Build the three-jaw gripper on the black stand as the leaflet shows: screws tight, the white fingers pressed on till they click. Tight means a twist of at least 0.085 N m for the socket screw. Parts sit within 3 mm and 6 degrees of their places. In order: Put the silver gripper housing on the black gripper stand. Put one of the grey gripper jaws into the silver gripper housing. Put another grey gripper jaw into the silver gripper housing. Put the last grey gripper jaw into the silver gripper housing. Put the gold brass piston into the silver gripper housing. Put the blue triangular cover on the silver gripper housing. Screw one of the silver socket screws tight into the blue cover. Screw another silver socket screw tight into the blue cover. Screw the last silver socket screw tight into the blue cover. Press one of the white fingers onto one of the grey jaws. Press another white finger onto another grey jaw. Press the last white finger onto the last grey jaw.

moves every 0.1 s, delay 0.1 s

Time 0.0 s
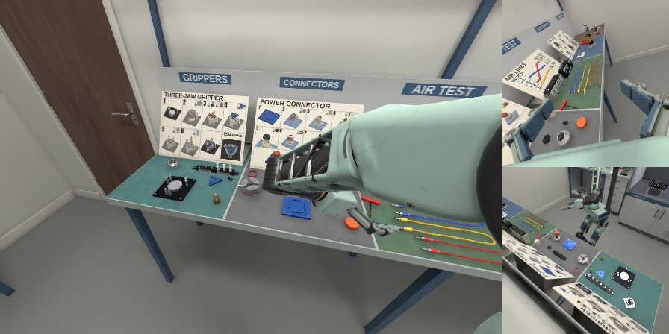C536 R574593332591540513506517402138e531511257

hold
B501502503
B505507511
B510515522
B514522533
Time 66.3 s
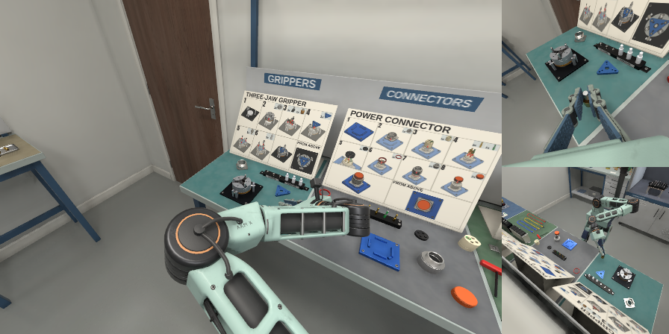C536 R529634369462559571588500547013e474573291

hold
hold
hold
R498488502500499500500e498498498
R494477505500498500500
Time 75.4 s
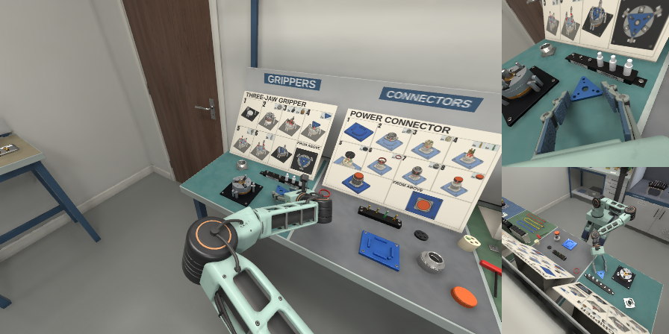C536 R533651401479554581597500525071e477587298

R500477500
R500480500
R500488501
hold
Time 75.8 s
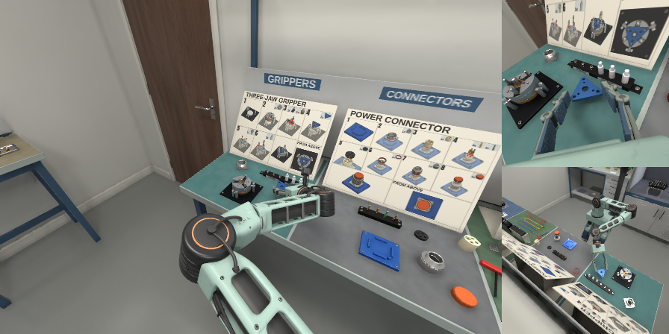C536 R533643400479555581597500524071e476583297

hold
hold
R496490500
R491481500500499500500
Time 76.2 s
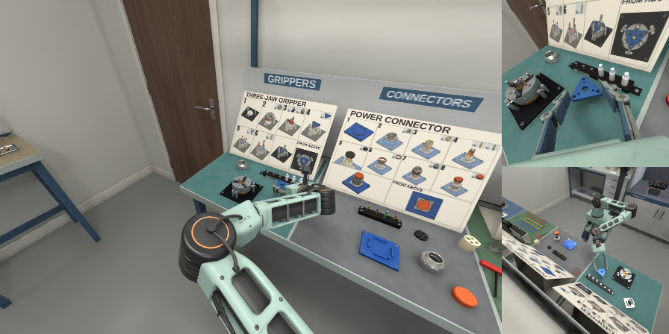C536 R533642401479555581597500525071e476582297

R479478500500497499500
R467480502500495500500
R458484503500493500500e488493484
R454487503500492500500
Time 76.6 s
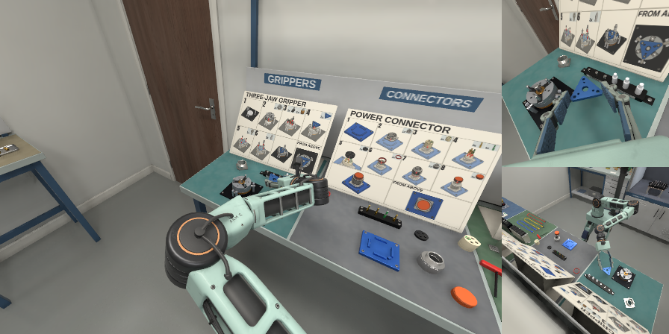C536 R522633401475555580595500530071e473577292

R452490503501492500500
R453491502501492500500
R456493502500493500500
R460494502500493501500e493500490
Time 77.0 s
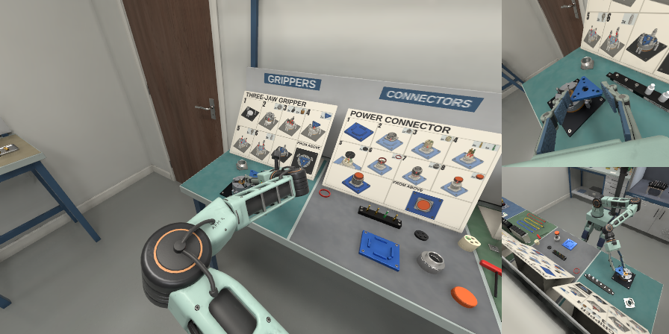C536 R502629403466554577591499541071e468574285

R470500502500495501500
R481505501500497500500
R491505500500498500500
R498502500
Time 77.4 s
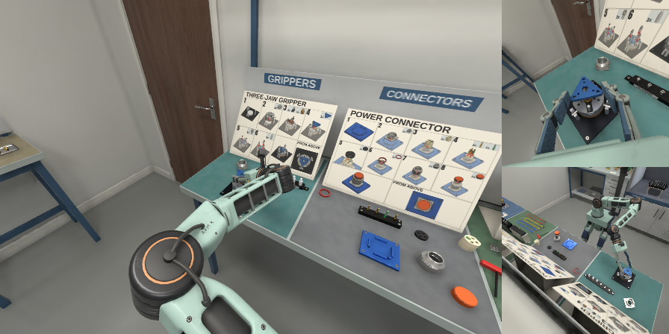C536 R490629403461555574589500547071e466575282

hold
hold
hold
R500504499
R500509499
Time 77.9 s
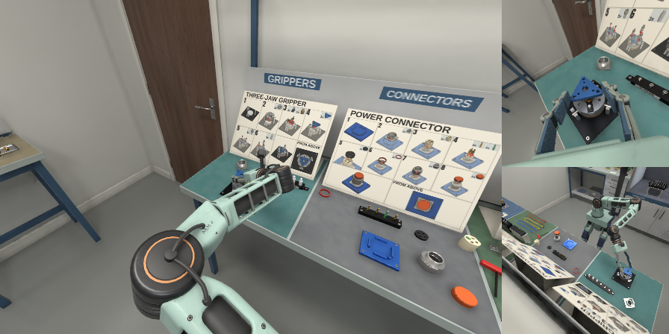C536 R490629404460555574588500547071e466575282

R500510499
R501508500
R501507500
R500508500
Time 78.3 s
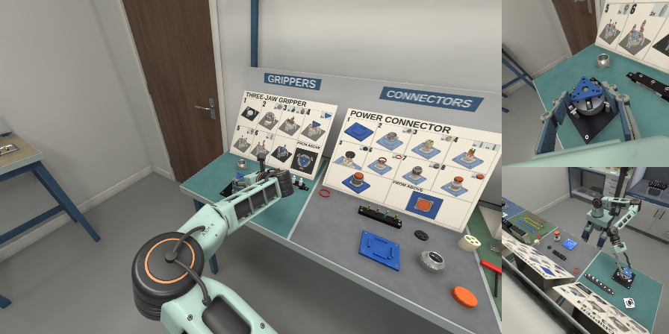C536 R490633403461554574588500547071e466577283

R500507500
R500506500
R500505500
R500504500
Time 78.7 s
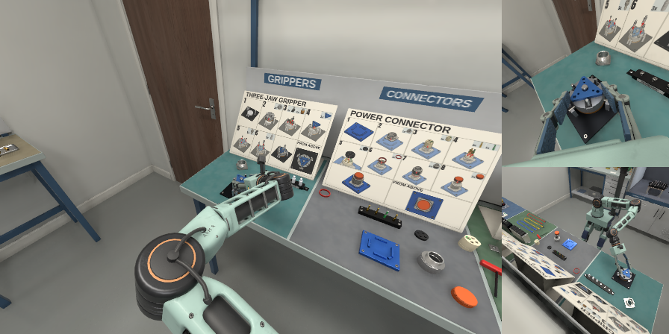C536 R490636403460554574588500547071e466579283

R500502500
hold
hold
hold
R500500500500500499514
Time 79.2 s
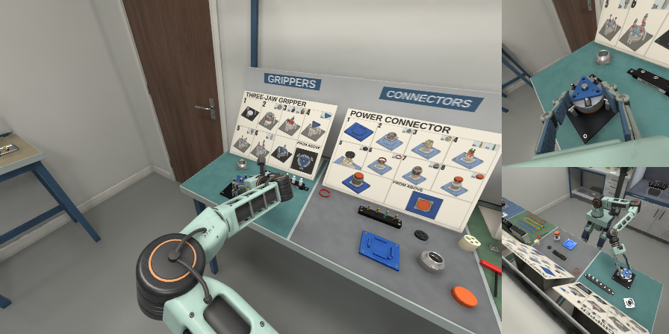C536 R490637403460554574588500547071e466579284

hold
hold
hold
hold
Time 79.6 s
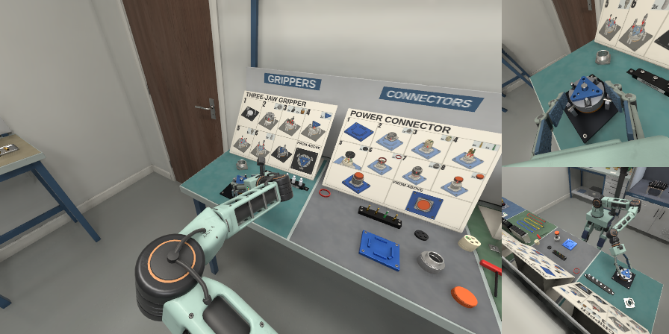C536 R490637403461555574588500547085e466579283

hold
R502494495
R504488491
R505482491
R503479495e499489494
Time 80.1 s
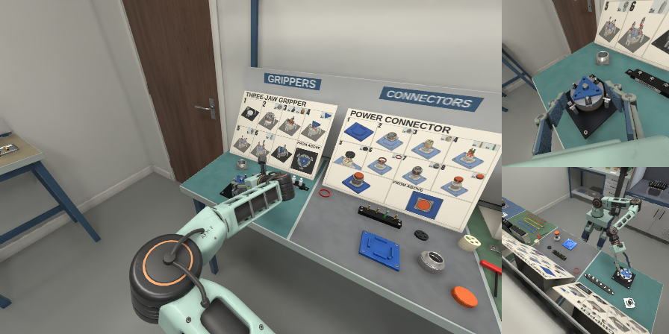C536 R492633401461555574588499547085e465577282

R502480498e500491496
R500485499
R500492500
hold
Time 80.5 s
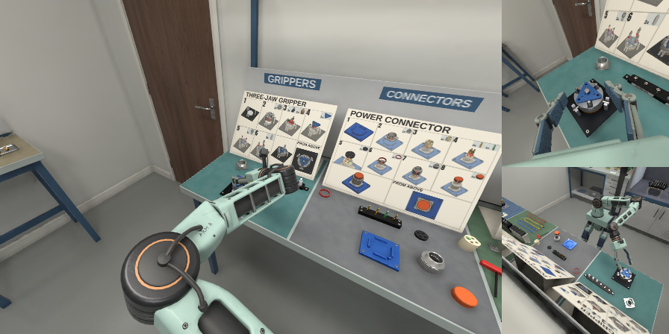C536 R492626400461555574588500547085e465573280

hold
hold
B500502500
R500500500 B500505500
B500509500
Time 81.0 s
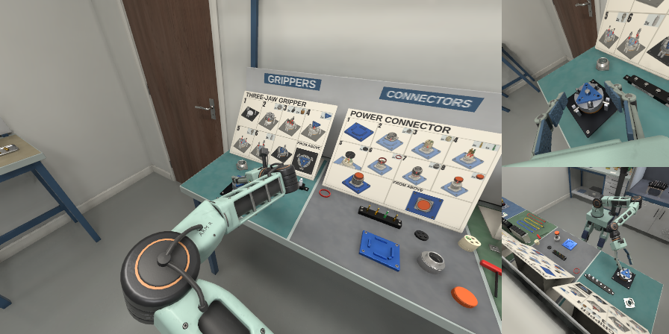C536 R492626400461555574588500547085e466573280

B500512500
B500516500
B501519500
R500500500500501500500 B501522500
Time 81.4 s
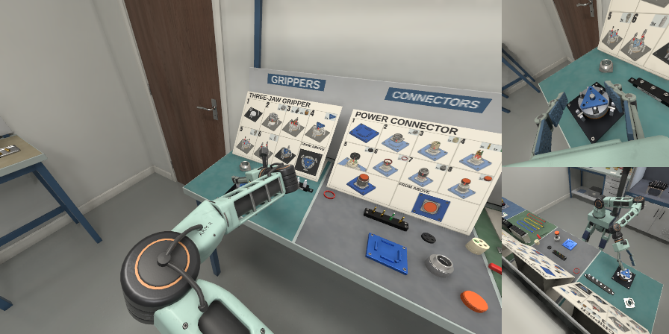C536 R492626400461555574588500547085e466573280

B501525500
B500528500
B500529500
B501532500
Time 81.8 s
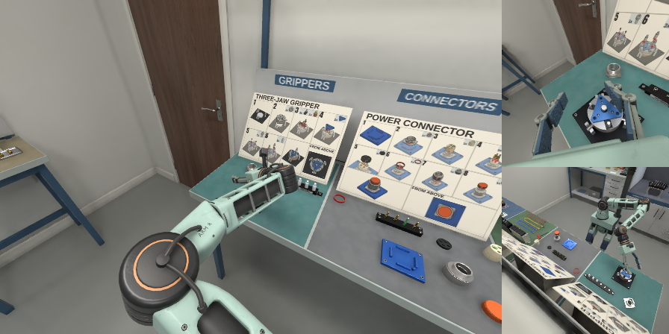C536 R492626400461555574589500546085e467573279

B501534500
B501536500
B501536500
B501537500
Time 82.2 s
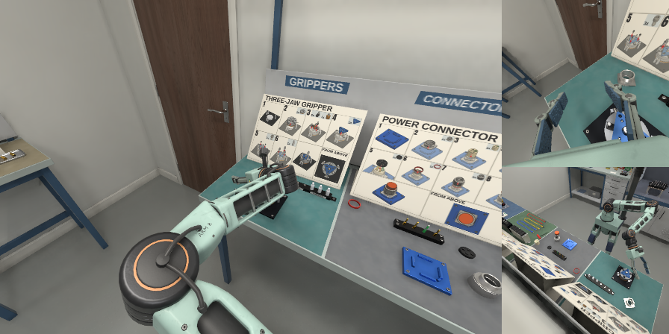C536 R492626400461555574589500546085e467573279

B500538500
B500538500
B501539500
B501539500
